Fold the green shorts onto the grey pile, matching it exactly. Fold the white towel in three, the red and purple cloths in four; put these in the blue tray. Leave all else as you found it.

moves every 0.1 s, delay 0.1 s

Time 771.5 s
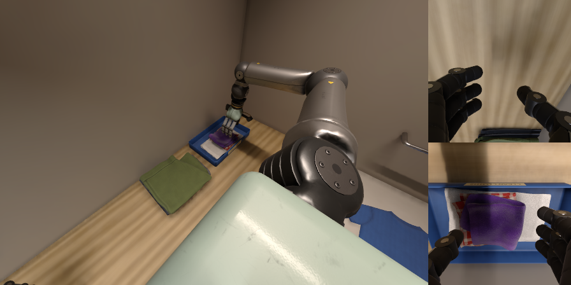C548 R525634402495600504440500420089t500446645i523553647m500553646r477553647e582549352 L371645235513597520425496567043t500531645i523471647m500470646r477471646e378551153 E452548

R502500501500504501500t500505500i500498500m500496500r500497500
R503502506499511502500t500509500i500494500m500493500r500494500
R504504510499516503500t500512500i500491500m500490500r500490500
R504505511499517504500i500489500m500489500r500489500
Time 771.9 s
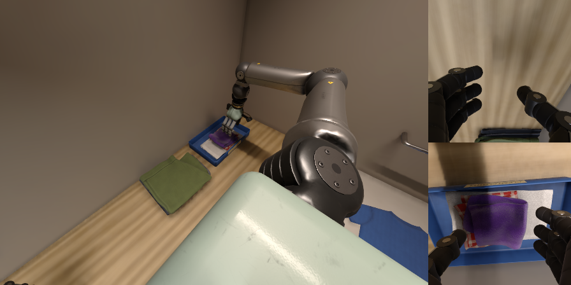C548 R525636405493600504430497429077t500453645i523548647m500547646r477548647e581549352 L371645235513597520425496566043t500531645i523471647m500470646r477471646e378551153 E452548

R504505510499517504500i500489500m500488500r500488500
R504504510499517504500t500504500i500489500m500488500r500488500
R503504510499517504500t500504500i500488500m500488500r500488500
R503505510499517504500t500507500i500488500m500488500r500488500
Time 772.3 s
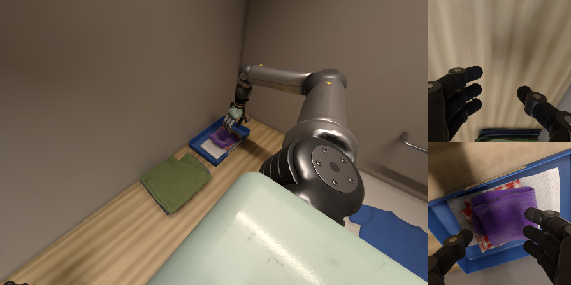C548 R527638410488599504414491449057t500458645i523535647m500533647r477534647e581550352 L371645235513597520425496567043t500531645i523471647m500470646r477471646e378551153 E452548

R503505510499517504500t500509500i500489500m500495500r500495500
R504504510499517504500t500511500i500495500m500495500r500495500
R504504510500517504500m500499500r500499500
R504505510500517504500t500507498i500495499m500494499r500494499
